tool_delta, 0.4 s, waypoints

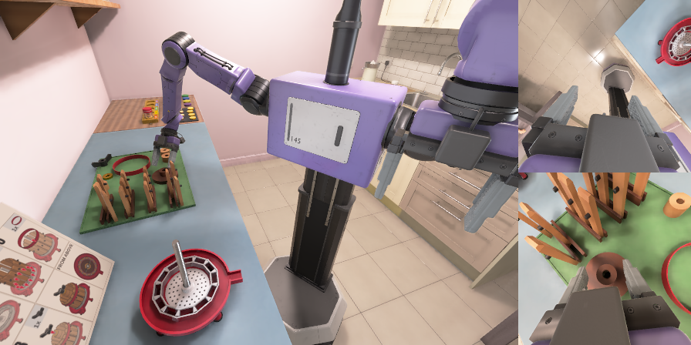R -408 541 856, -15 76 -63, -97 0 23, 66. L 224 201 235, 0 100 0, -81 0 58, 94. Base. Camera 1468, 1 56 83, 100 -2 0

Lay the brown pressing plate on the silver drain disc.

R482500521500500500495 L501500500 B499500500
